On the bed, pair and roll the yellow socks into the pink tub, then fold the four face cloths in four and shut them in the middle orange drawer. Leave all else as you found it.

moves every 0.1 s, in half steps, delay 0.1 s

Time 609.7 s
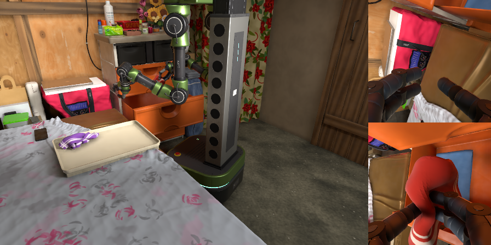C525 R450625724434575500559552562004t500486645i512508646m488507647e562613684 L389625645445552566544585471020t500519645i512482646m488482646e490614602

R426526489
R428532487497496502500
R430536488497496502500
R433540491495496503500
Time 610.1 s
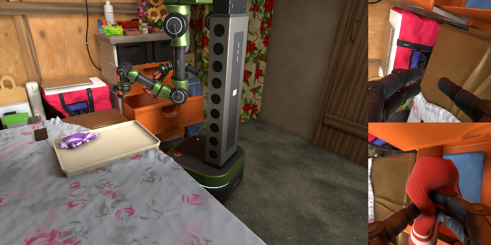C525 R437629722434575498557553563004t500486645i512508646m488507646e555614690 L389625645445552566544585471020t500519645i512482646m488482646e490614602

R435544494492498503500
R438548495491498501500
R442552497490498502500
R444556498490498502500
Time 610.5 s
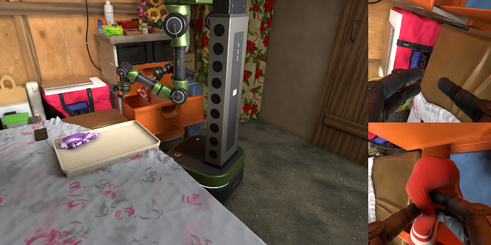C525 R427637721433574494555556562004t500486645i512508646m488506646e548614694 L389625645445552566544585471020t500519645i512482646m488482646e490614602

R447560498488498501500
R453564499488498501500
R456566499488498501500
R463570499488498501500
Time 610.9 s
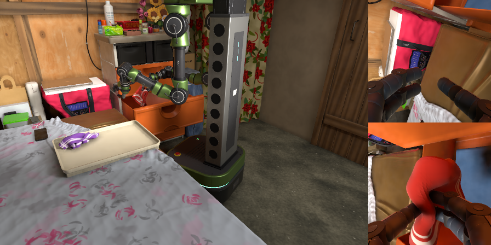C525 R418647721433573488554560559004t500485645i512507646m488506646e541614698 L389625645445552566544585471020t500519645i512482646m488482646e490614602

R470572499488498501500
R480576499490498500500
R488578501490500500500
R496580501492500499500
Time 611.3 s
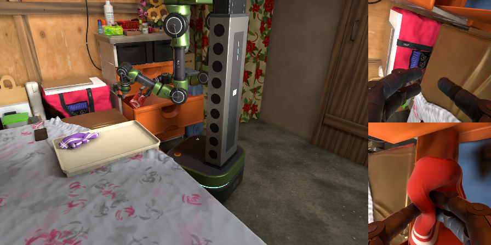C525 R413659720433572482553563556004t500485645i512507646m488506646e534613701 L389625645445552566544585471020t500519645i512482646m488482646e490614602

R498580501493500497500
R503580500493500497500
R504580502
R507576503495502496500
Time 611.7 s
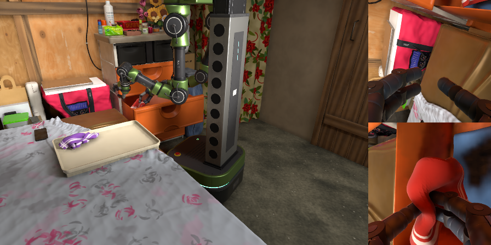C525 R412672720434572479554565554004t500485645i512507646m488506646e529612704 L389625645445552566544585471020t500519645i512482646m488482646e490614602

R505570504495502496500
R507560503
R505546504496500498500
R507532507499500498500
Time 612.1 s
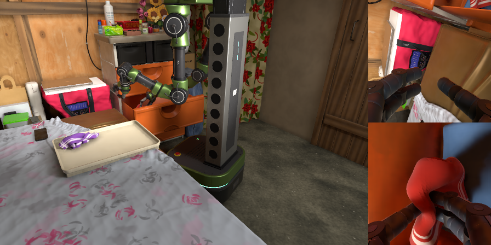C525 R413684721435573478555565552004t500485645i512507646m488506646e524610708 L389625645445552566544585471020t500519645i512482646m488482646e490614602

R506520513500500497500
hold
hold
hold
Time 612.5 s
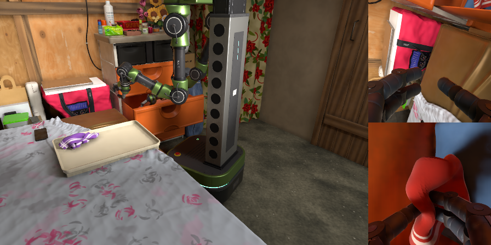C525 R414687722436573478556565552004t500485645i512507646m488506646e522609709 L389625645445552566544585471020t500519645i512482646m488482646e490614602

hold
R507504510502502496500
R511512522503502493500
R515518531504502492500
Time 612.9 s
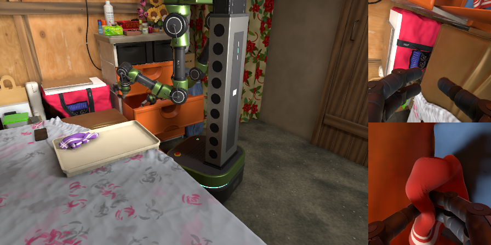C525 R414688723437574479557564552004t500485645i512507646m488506646e522609709 L389625645445552566544585471020t500519645i512482646m488482646e490614602

R518520536506504491500
R519520538508504490500
R522518538506504488500
R522518538506502488500
